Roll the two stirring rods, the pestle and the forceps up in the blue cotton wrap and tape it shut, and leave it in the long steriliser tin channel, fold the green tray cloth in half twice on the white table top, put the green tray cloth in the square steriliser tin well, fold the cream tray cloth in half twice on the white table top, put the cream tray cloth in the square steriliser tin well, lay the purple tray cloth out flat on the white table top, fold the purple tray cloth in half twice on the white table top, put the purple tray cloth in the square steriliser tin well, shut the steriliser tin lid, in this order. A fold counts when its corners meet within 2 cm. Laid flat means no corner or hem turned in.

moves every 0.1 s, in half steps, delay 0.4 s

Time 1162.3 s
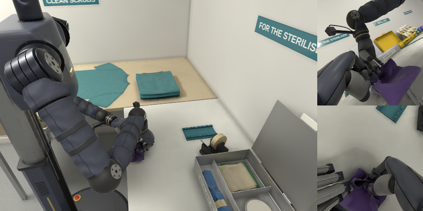C534 R473679437450586508585547525000t515538626i521551626m504549627r487547622l472549609e460621347 L464676444565561455450579535000t521456580i518454624m506456574r490460566l478461560e354631495

L511504507
L511504505
L509506505
L508508503
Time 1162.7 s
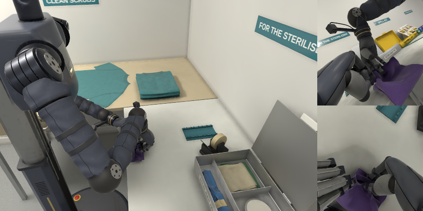C534 R473679437450586507585547525000t515538626i521551626m504549627r487547622l472549609e460621347 L466676446565561455450579535000t521456580i518454624m506456574r490460566l478461560e356631496

L508508503
L509508505
L507508505
L506510503
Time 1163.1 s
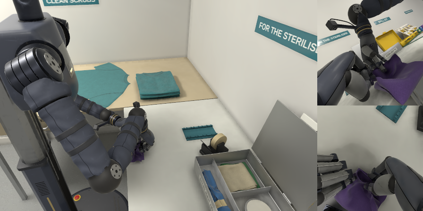C534 R473679437450586507585547525000t515538626i521551626m504549627r487547622l472549609e460621347 L468677447565561455450579535000t521456580i518454624m506456574r490460566l478461560e358632497

L506510503
L506510503
L504510502
L504508502
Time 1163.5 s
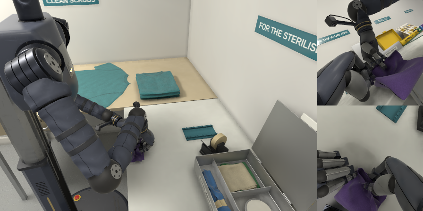C534 R473679437450586507585547525000t515538626i521551626m504549627r487547622l472549609e460621347 L470679448565561455450579535000t521456580i518454624m506456574r490460566l478461560e360633496

hold
hold
L500500500
hold
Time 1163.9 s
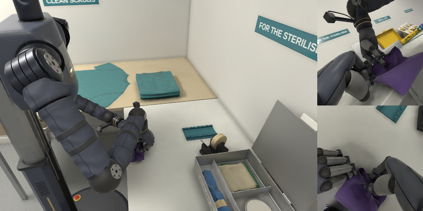C534 R473679437450586507585547525000t515538626i521551626m504549627r487547622l472549609e460621347 L471681448565561455450579535000t521456580i518454624m506456574r490460566l478461560e362634496

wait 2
L500502500
L502504500
L502506500
L502506498
L500508498
L500506500
hold
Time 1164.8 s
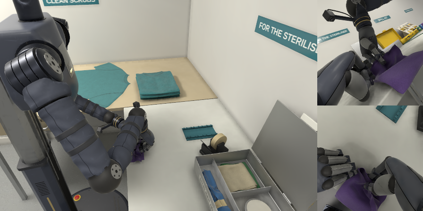C534 R473679437450586507585547525000t515538626i521551626m504549627r487547622l472549609e460621347 L471682449565561455450579535000t521456580i518454624m506456574r490460566l478461560e363634495

hold
hold
R502502502502498496500t501511496i499495498m500497498r500502500l499502500
R502502502501496492500t501500498i500505500m500507499r499511501l498509501
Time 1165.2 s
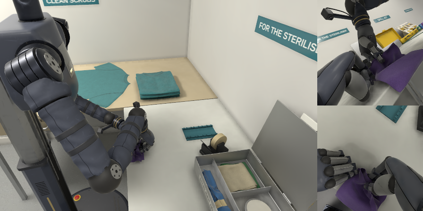C534 R473679437450586507585547525000t515538626i521551626m504549627r487547622l472549609e460621347 L471684448565561455450579535000t521456580i518454624m506456574r490460566l478461560e364634495

R502502502501494490500t500489499i500515501m500516500r499523502l499519501
R504502504503494488500t500484499i500515499m500520499r500517500l500520500
R504502504503494488500t500485500i500516499r501509498
R502500502503494490500i500509499m500508499r501506498l501508499
